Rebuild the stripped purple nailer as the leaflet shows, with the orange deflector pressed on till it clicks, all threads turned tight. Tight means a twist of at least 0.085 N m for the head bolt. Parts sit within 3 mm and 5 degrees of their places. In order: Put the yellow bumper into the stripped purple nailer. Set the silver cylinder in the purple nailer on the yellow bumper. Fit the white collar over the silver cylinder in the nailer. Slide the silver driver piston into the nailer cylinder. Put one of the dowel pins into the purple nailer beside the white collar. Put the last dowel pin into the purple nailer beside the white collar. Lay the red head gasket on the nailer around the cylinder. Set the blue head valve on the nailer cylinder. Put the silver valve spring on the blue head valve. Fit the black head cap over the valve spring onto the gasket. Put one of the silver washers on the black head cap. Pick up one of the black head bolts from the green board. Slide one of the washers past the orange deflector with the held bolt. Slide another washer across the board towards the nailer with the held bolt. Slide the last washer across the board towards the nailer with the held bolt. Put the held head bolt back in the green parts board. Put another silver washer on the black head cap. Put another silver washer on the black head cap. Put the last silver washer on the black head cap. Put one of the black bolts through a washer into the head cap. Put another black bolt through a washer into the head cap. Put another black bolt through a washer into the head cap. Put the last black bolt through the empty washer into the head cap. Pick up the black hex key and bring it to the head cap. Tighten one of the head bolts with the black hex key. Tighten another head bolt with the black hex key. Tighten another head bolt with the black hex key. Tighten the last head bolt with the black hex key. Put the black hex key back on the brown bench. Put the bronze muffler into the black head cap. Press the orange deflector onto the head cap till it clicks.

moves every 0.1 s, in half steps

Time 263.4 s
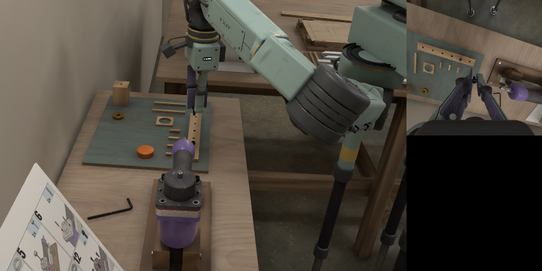C532 R507621486499600500523500403009e553582411

R499424423500538500500
R498442411500542500500e550502475
R497456398498548499500e568492472
R499470395498552499500e575480479
R498480389498554499500e573488478
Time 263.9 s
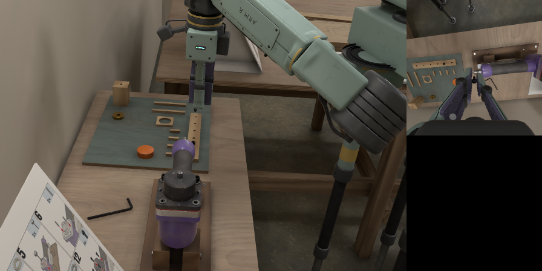C532 R507608461500600501480501402009e568581405

R498486389497552501500e567494481
R498488389497554501500e561496487
R498488392498554499500e551496490
R497488391500552500500e547492494
R496488388499554502500e543486499
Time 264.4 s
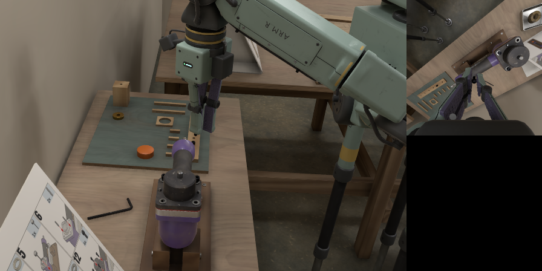C532 R507605431500600501437501423009e583580402

R498490389497554501500e532494499
R498492389497554501500e522496500
R498498399497550501500e517496499
R499504406497546501500e509506497
R498512430497536501500e502514494
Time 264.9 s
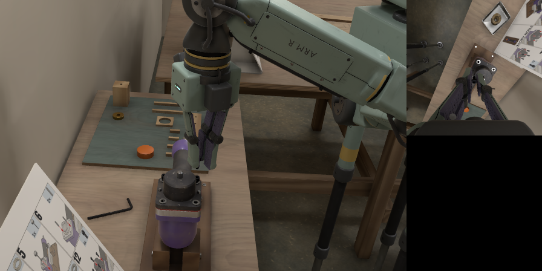C532 R507604404500600500409500458009e589579401

R498522448500526500500e505508496
R497530475e513496501
R498536492499504502500e514500500
R500534500
R500526500
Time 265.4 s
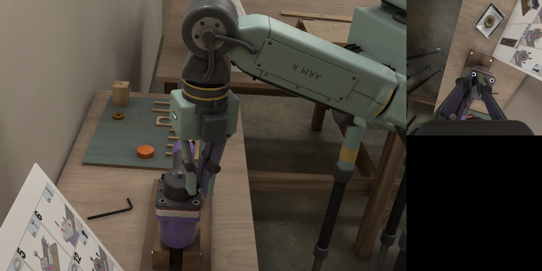C532 R506612399500600500406500466009e591581400

R500514500
hold
hold
R502508501
R502514501
R500518500
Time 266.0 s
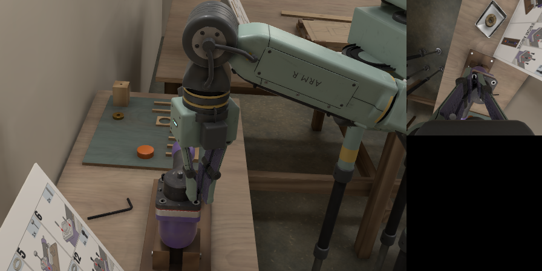C532 R506614399500600500406500466009e592583400

R500516500
R500516500
R500512500
R500508500
hold
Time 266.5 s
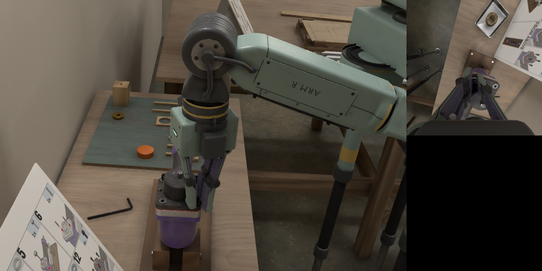C532 R506618399500600500406500466009e593584399

hold
R500502500500500500510
R499502502500500500506
hold
hold
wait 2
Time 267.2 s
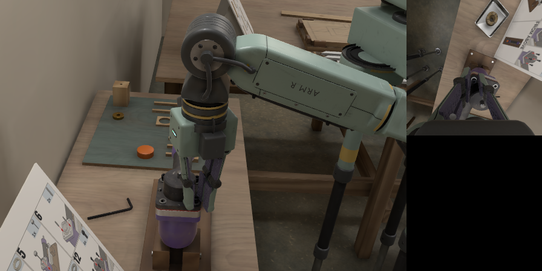C532 R506618399500600500406500466015e593584399

R500494500
R500486500
R500474500
R501462498
R501458506500500500506
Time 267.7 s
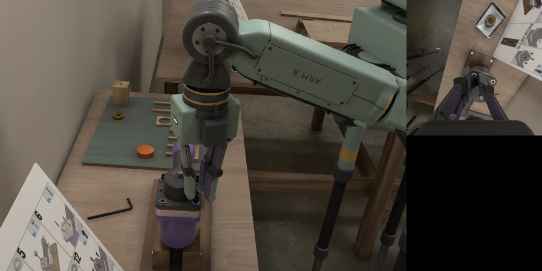C532 R506612399499600500406500466015e592582400

R501458517
R499464538
R500472562
R501482587
R501490603
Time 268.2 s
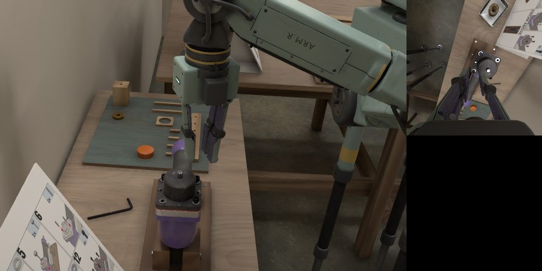C532 R507604415499600500406499466021e590576403

R501498610
R501502613
R502506611
R501506613
R501506613e454496508
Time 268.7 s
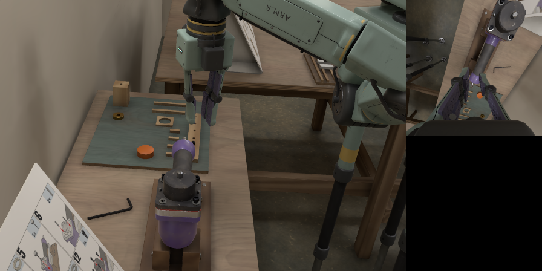C532 R507605445499600499406499466021e585571406

R501506610e446498510
R501506610e436502514
R501508613e429504518
R501514613e430500524
R501522610e422508526
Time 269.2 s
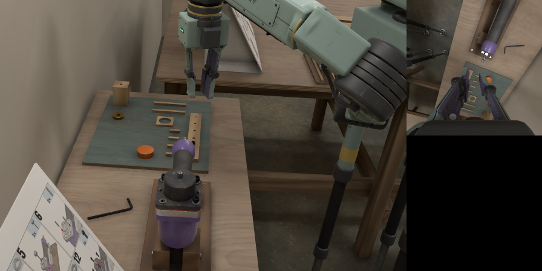C532 R507607475500600499406499466021e568570410

R501538603e422516526
R501556594e417536522
R501574579e428538520
R499590564
R500596545
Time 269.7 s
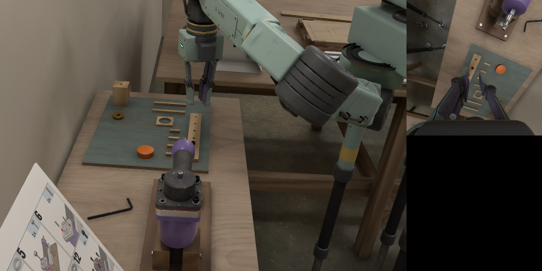C532 R507623495500600499406500466021e549577417

R500598529
R499592516
R500578507
R499558502
R500538500
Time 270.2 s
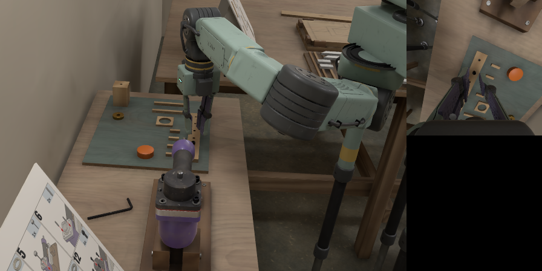C532 R507646500500600500406500466021e543584417

R500520500
R500508500
hold
hold
hold
R500508500
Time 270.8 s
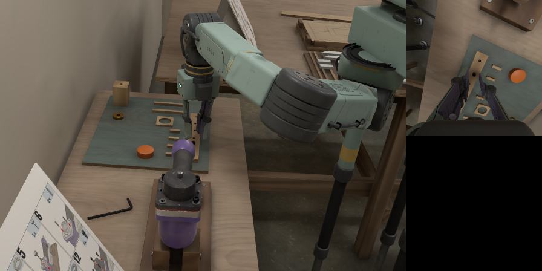C532 R507648500499600500406500466021e543586417

R501516498
R501522498
R501524498
R500522500
R500516500
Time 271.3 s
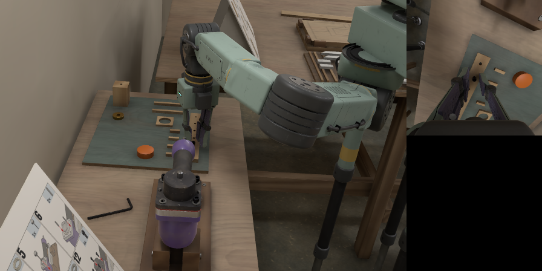C532 R507653499500600500406500466021e542588416

R500510500
R500508500
hold
hold
R500500500500502500479
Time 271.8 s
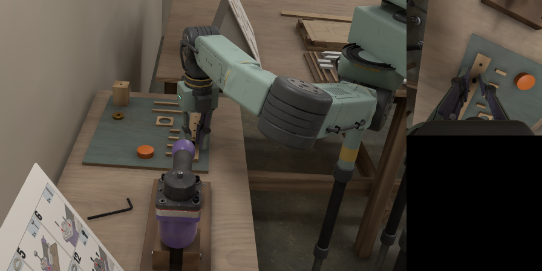C532 R507655499500600500406500466021e542589416

hold
hold
hold
hold
hold
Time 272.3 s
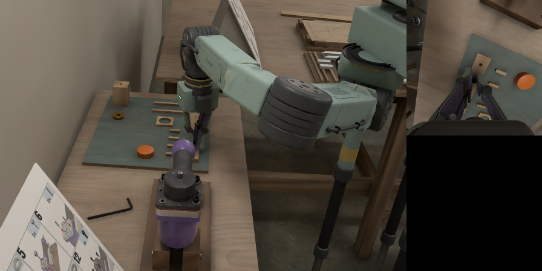C532 R507655499500600500406500467009e542589416

hold
hold
R500490500
R500478500
R500464500
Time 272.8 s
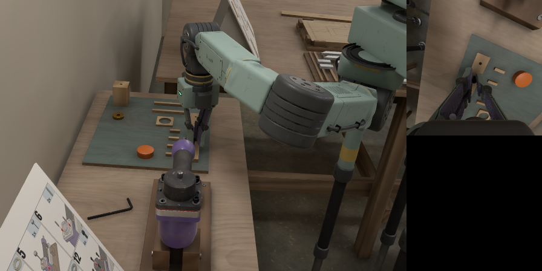C532 R507652499499600500406500467008e542588416

R500452500
R499436497
R497418493501502498500
R497404479499510497500
R494402461498518499500
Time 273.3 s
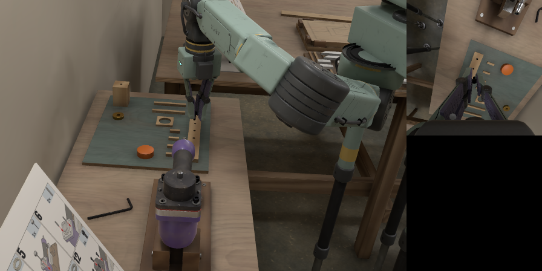C532 R507634498500600501405500470008e546581416

R490412439500528500500
R485426419500536500500
R483444408498542499500
R481456400498544499500e540516471
R481468393497548501500e553502473
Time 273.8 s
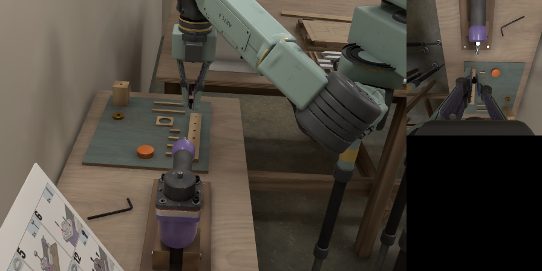C532 R503615474500600501400500507008e556584409

R481476390497550501500e561490475
R481478390497550501500e560484481
R481480393498550499500e552486486
R481482390498550499500e547486490
R481482390499550502500e536492492
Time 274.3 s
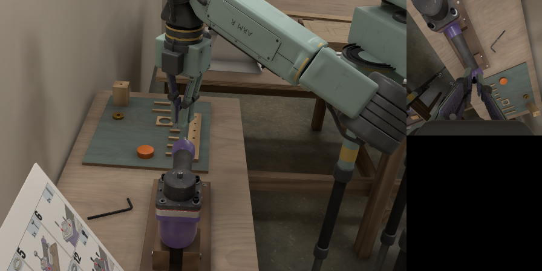C532 R498609447501600501412500547008e571581404

R481480390499550502500e531488496
R482482388497550501500e518494497
R481484390497550501500e512494500
R479486389497550501500e506494502
R481490397497546501500e499498502
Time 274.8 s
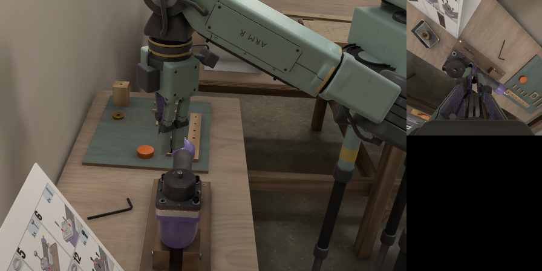C532 R493604415500600501446500584008e575579404

R484496406497542501500
R487508425497534501500
R490518446497526501500
R494530472
R497538491500504500500
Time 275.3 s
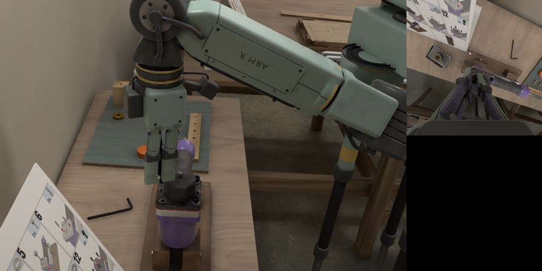C532 R491608401500600500467500594008e573582403

R498536499
R500528500
hold
R500504500
hold
hold
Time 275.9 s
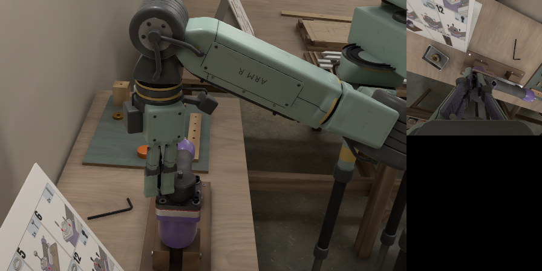C532 R491613401500600500467500594008e574585401

R503506499
R504510498497500501500
R503510499
R502506501
R500504500
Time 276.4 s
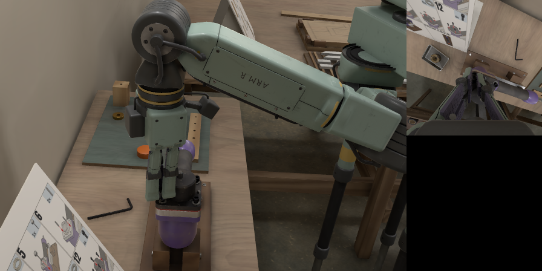C532 R491615401500600499467501594008e575586401

R501504498
hold
R500500500
R497500501
R496500502
